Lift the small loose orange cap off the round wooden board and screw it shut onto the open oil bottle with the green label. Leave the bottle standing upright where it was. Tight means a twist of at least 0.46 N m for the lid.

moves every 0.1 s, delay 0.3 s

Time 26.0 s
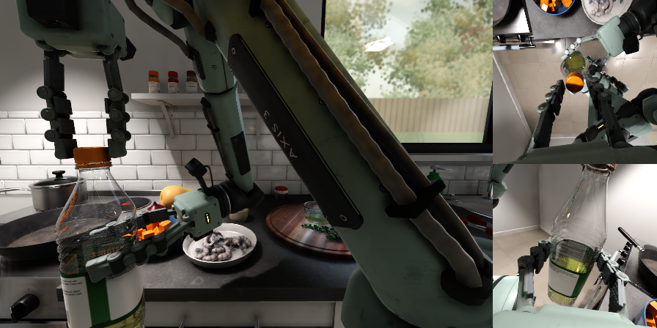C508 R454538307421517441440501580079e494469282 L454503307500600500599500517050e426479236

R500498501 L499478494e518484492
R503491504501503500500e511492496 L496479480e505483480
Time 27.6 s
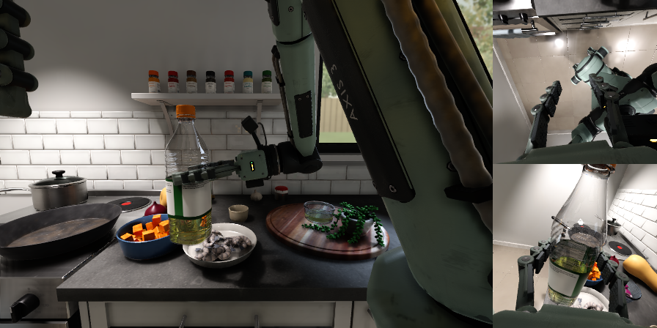C508 R473520347402517508509500600079e508461277 L449493283500600500599500516058e418471214

R514500544500525500500e486506495
R513499544500524500500e481508496
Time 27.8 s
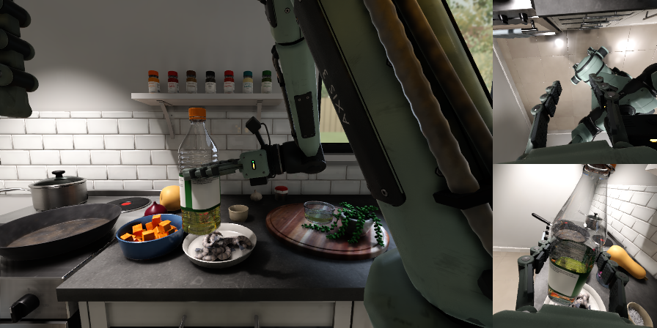C508 R477520357405517526527500596079e506462277 L449493283500600500599500516058e418471214

R513499545500524500500e478510498
R513500546500524499500e480510500
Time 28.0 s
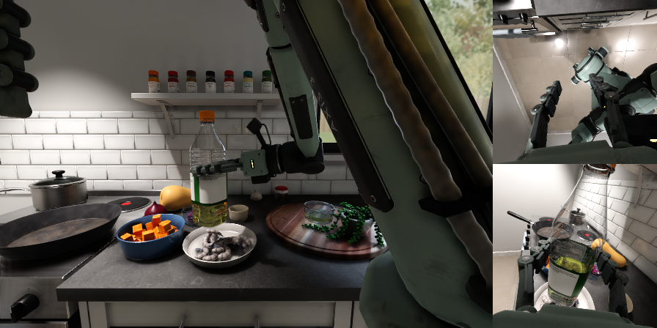C508 R480520367411517543543500590079e503463276 L449493283500600500599500516058e418471214

R514500547500524500500e484509503
R514499548500524500500e483512507
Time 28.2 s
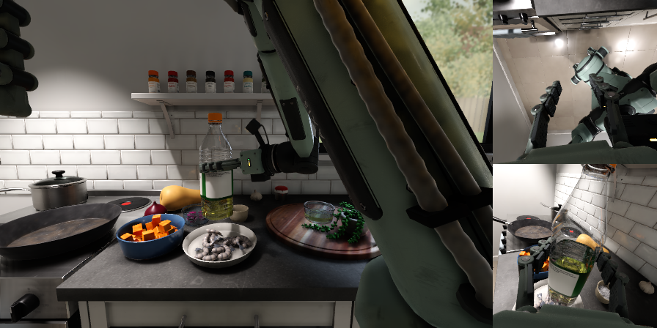C508 R483520377420517558559500581079e500465276 L449492283500600500599500516058e418471214

R514500549500523500500e480516512
R514499550500521500500e480518517
